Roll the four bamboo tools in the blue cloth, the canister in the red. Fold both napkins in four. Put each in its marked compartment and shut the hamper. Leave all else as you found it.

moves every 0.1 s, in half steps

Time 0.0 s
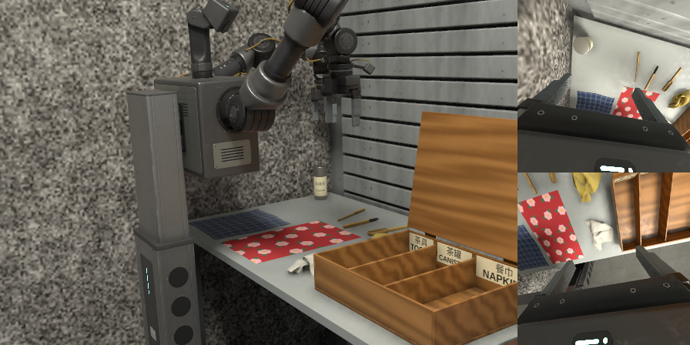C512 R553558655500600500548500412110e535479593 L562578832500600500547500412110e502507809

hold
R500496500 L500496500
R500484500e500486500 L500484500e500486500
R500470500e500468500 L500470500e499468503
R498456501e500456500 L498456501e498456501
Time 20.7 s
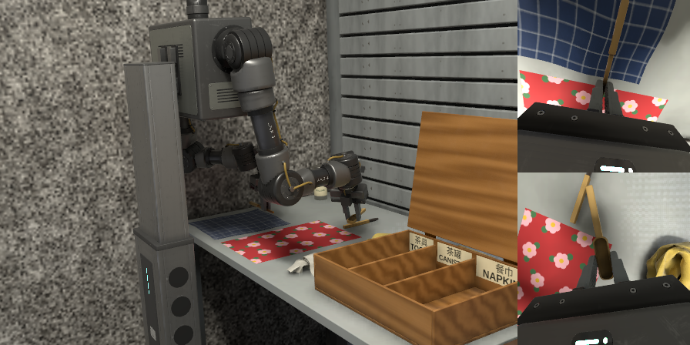C512 R570645718518591537590500456025e509598650 L499644760493599512588500548006e432597781

hold
hold
hold
B499500502
B497500512
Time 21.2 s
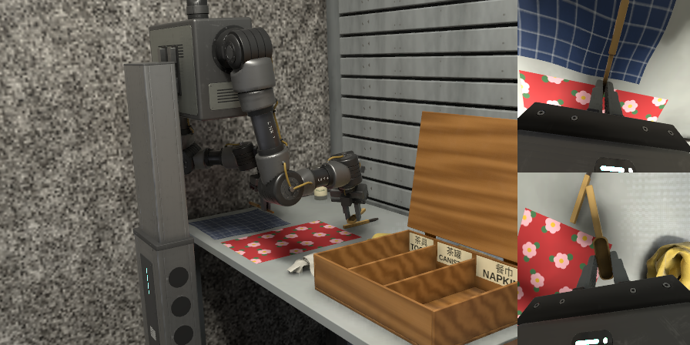C512 R570645718518591537590501456025e509598650 L499644760493599512588500548006e430598779

B492500527
R496500502 B488500543
R495498502499500498500 B484499556
L496498500 B481499565
R498498501 B480499568
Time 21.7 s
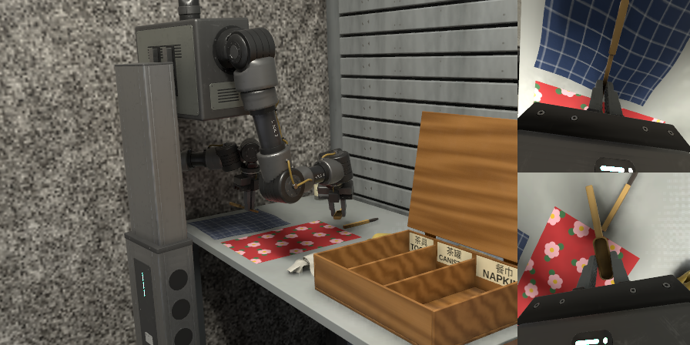C512 R560645733512591539595500469025e510598657 L484644763492599511580500560006e411598772

B480499569
L500500500 B481499567
B482499561
B486499550
B490499536
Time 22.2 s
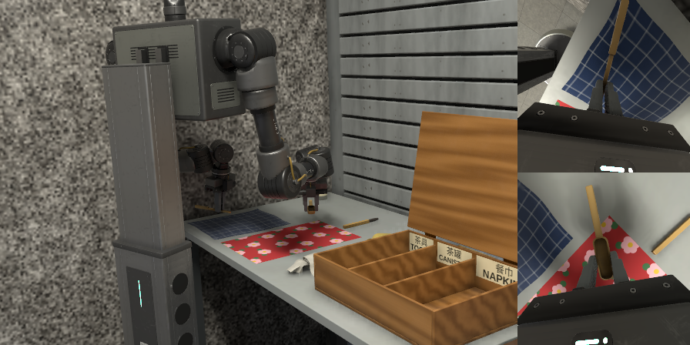C512 R537645755502591540600500494025e509598667 L456644765489599508562500578006e386598756

B494500520
R504502498 L504500500
R505502498
hold
L500500500
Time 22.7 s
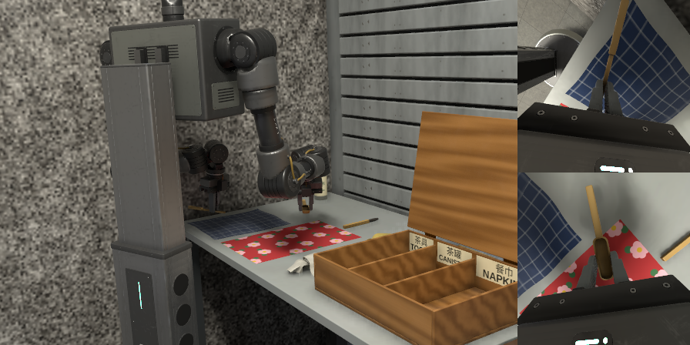C512 R534645757501591541600500498025e509598669 L453644764489599508559500581006e382598753

hold
hold
hold
hold
L507502501500504500500
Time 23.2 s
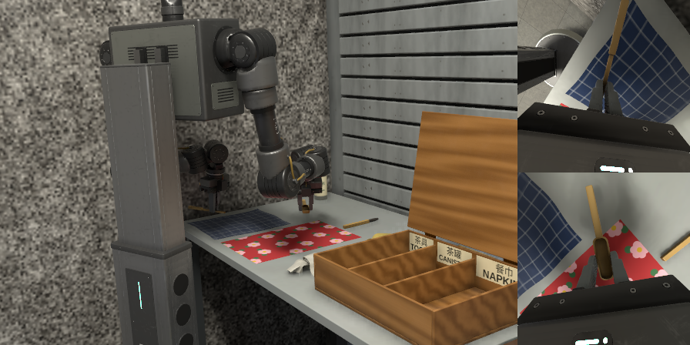C512 R534645757501591541600500498025e509598669 L453644764489599508559500580006e383598753

L512506503500510500500
L519508504500516500500
L524510505500520500500
L526510504500522500500
L524510505500522500500
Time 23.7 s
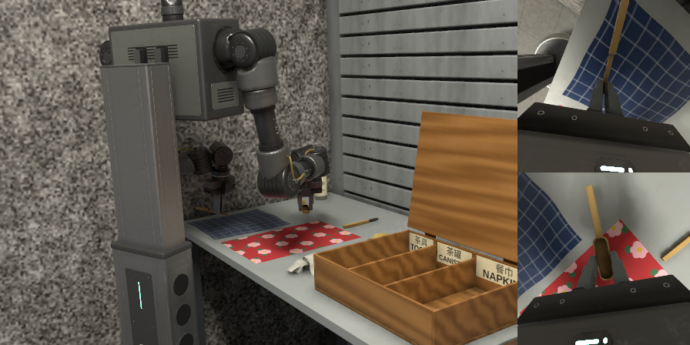C512 R534645757501591541600500498025e509598669 L458646765490599509570501571006e387598752

L525510506500520500500
L527512506499520498500
L527512506499522498500
L526512504500522500500
L527516506502522499500
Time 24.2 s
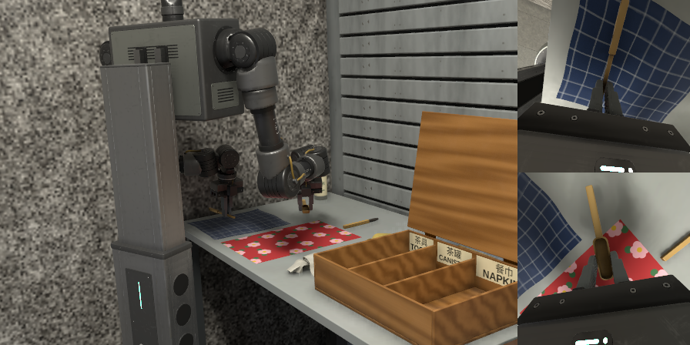C512 R534645757501591541600500498025e509598669 L464649767492599510582501558006e392598751

L524524505502520499500
L516534502500512500500
L507540501500506500500
L500536500
L500526500
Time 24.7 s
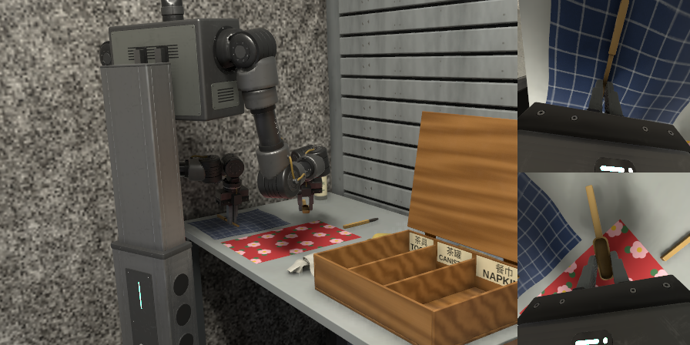C512 R534645757501591541600500498025e509598669 L468657768493599512588501547006e395598750

L500512500
L500504500
hold
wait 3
L500502500
hold
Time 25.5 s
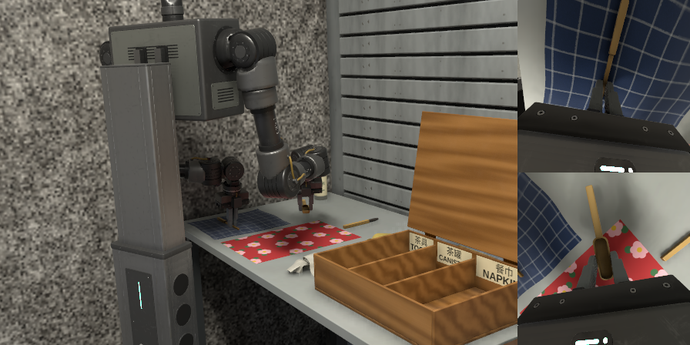C512 R534645757501591541600500498025e509598669 L468660768493599512588500547006e395598749

L500502500
L500502500
L500504500
hold
L499502498
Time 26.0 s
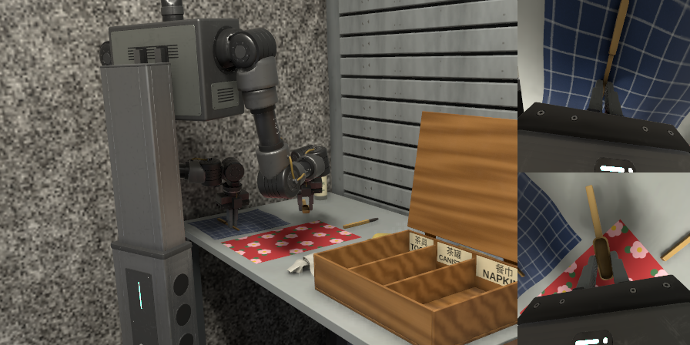C512 R534645757501591541600500498025e509598669 L468661768493599512588500547006e396598749

L499504498
hold
L500502500
L500500500
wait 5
L500498500500500500510
hold
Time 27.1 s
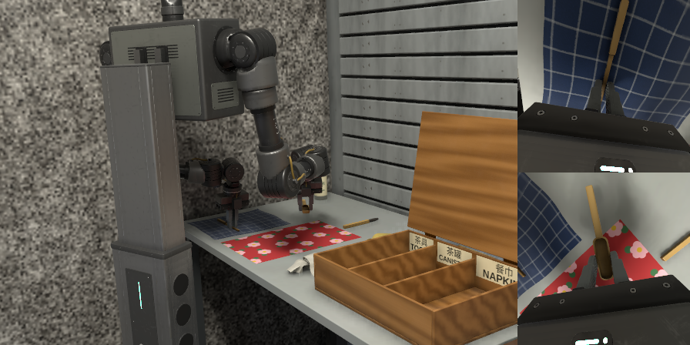C512 R534645757501591541600500498025e509598669 L468661767493599512588500547016e396598749

hold
hold
hold
R488500499500496500500 L500478500
R476500495500490500500 L496456502
R462500493500484500500 L483438506
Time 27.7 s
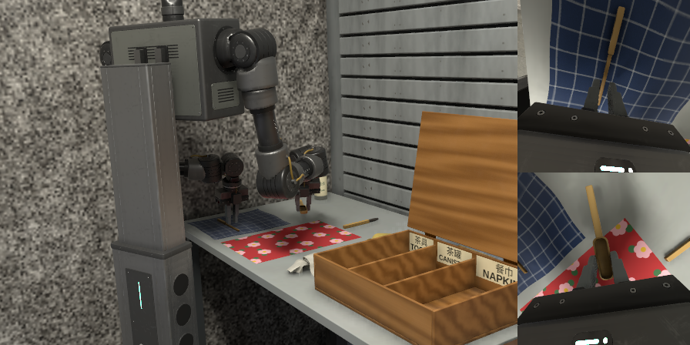C512 R531645757499591541600500503025e508598668 L468655768493599512588500547016e395598750

R452500491500482500500 L462432513
R448500491500480500500 L438444519
R448502491500480500500 L421462524
R448500491500478500500 L414476528
R448500492500480500500 L412480528
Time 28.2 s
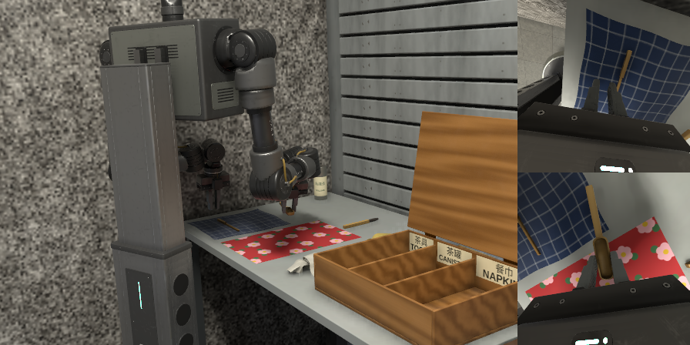C512 R519645754493591540598500519025e503599667 L452644772494599512588500547016e380598752

R453502493500482500500 L419484525
R459502492500484500500 L431486522
R471500493501488502500 L448490517
R481500496499490503500 L464494512
R490502498 L481498506
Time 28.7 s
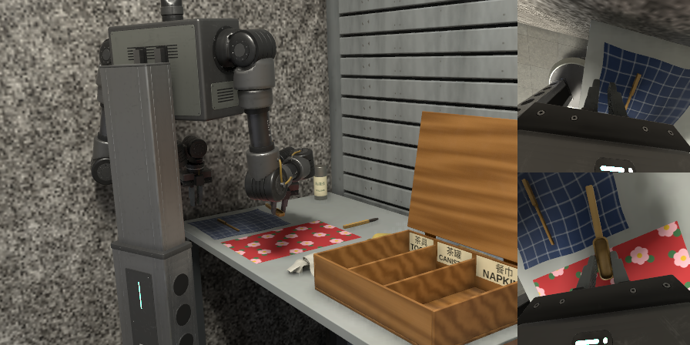C512 R510645752487591539595500531025e500599667 L436641777494599512588500547016e366596748

hold
L500500500
hold
hold
R485500507502498499500
R471502513502496499500
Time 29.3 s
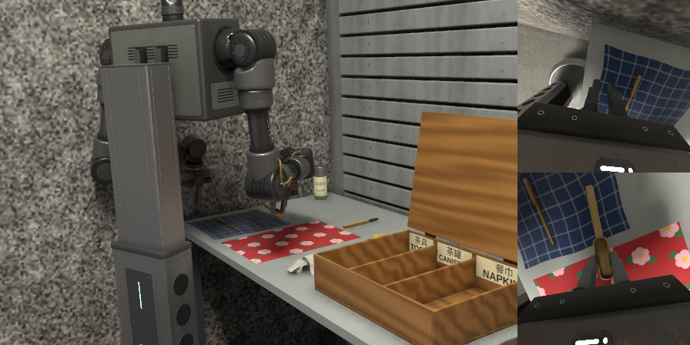C512 R508646753486591538595500533025e499599667 L435641778493599512588500547016e366595748

R454504519499494498500
R444506521500492500500
R438508523500492500500
R438508523500492500500
R438506523500492500500
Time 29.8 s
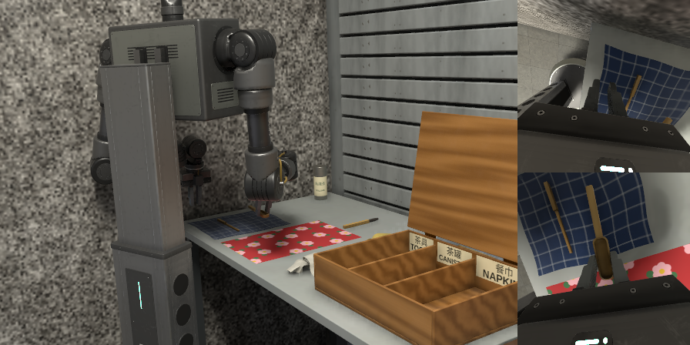C512 R494647758485592537592500539025e498599667 L435641778493599512588500547016e366595748

R439506525502490499500
R441506524503490501500
R440508522501492502500
R441512524500492500500
R445520524500492500500
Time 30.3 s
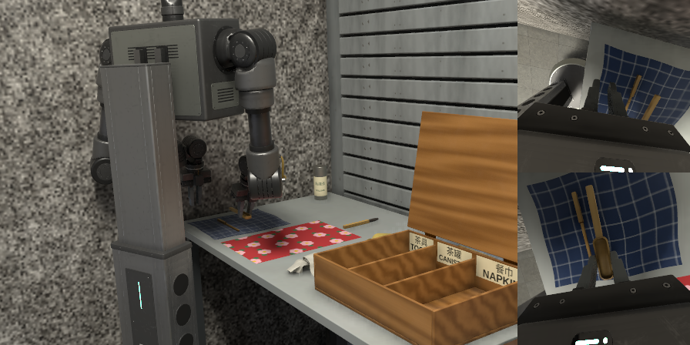C512 R478650765482591536589500546025e499598672 L435641778493599512588500547016e366595748

R462530519
R480536513
R492534508
R498526505
R498514501
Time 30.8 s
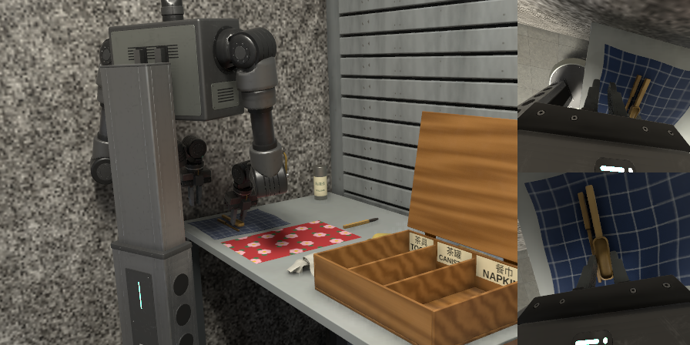C512 R473658768481591536588500547025e502598676 L435641778493599512588500547016e366595748

hold
R500500500
hold
hold
R502500499500498500510
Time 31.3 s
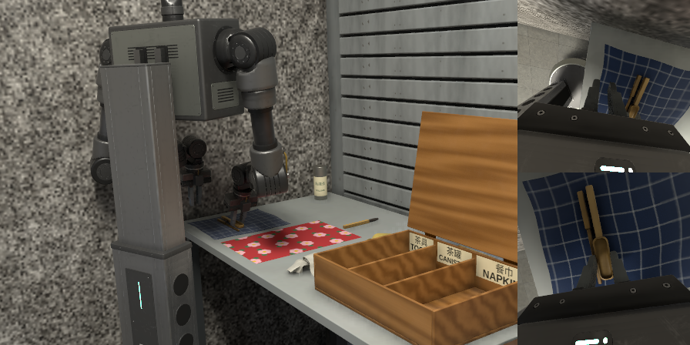C512 R473658768481591536588500548025e502598676 L435641778493599512588500547016e366595748

R500502500500498500509
R500502500500500500500
hold
hold
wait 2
R503478492
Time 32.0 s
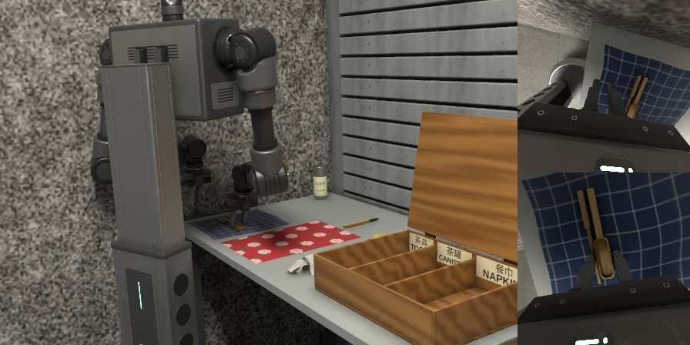C512 R473659768480591536588500548034e502597676 L435641778493599512588500547016e366595748

R511456484
R530440478500508500500
R553440476498516501500
R576460479497524499500
R589484484496532500500
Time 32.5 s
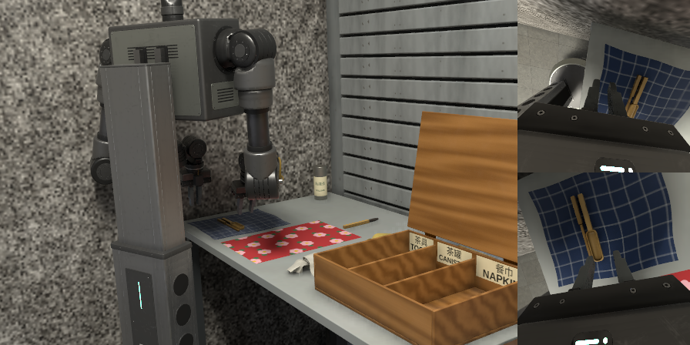C512 R483646763484592537592500539034e497599670 L435641777493599512588500547016e366595748

R598500489496536500500
R596502490496536500500
R598500489497536497500
R598500489497536499500
R596500490497536499500
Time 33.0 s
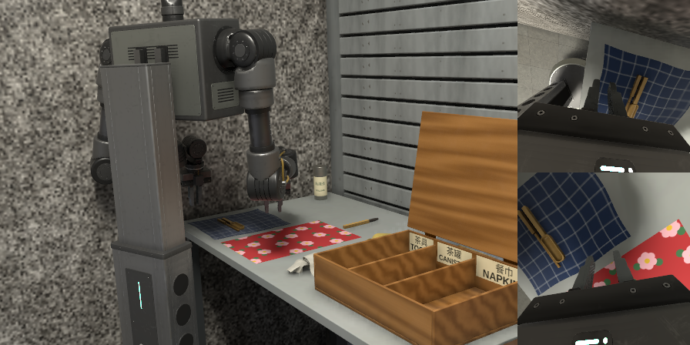C512 R508646761496593537600501508034e500599668 L435641778493599512588500547016e366595748

R596502490497536499500
R598502489497536497500
R595500488496534500500
R589500489496536500500
R581502490497536499500
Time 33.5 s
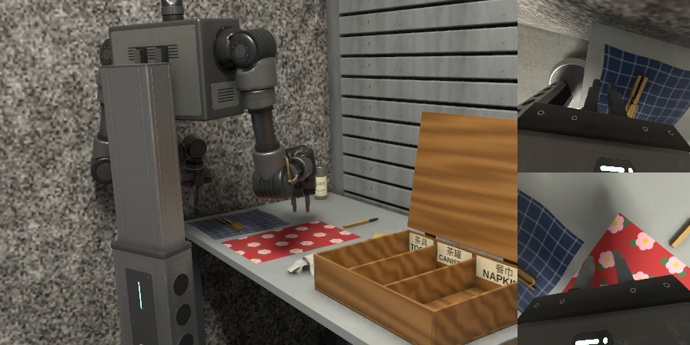C512 R533646758507594533597501476034e505598669 L435641778493599512588500547016e366595748

R575502491497536499500
R567502492496536502500
R560502493496536502500
R559502491498534501500
R559502491498534501500
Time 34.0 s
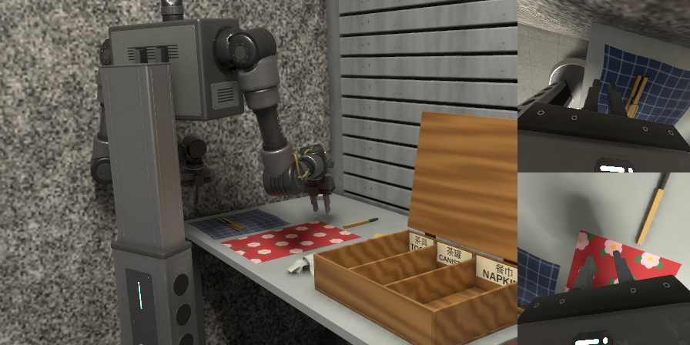C512 R549647756516595528586501449034e513597670 L435641778493599512588500547016e366595748

R559504491496536502500
R560504493496536502500
R559504491498536501500
R559502491498536501500
R556506493498534501500
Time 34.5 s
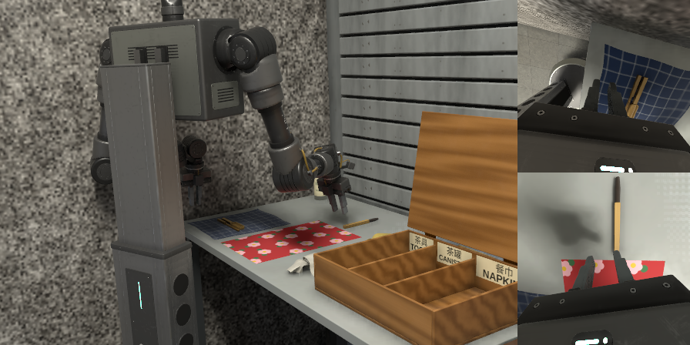C512 R566648754522596518563500422034e520595674 L435641778493599512588500547016e366595748

R553520496498528501500
R546538499498522501500
R532540503498512501500
R518534505
R505520502
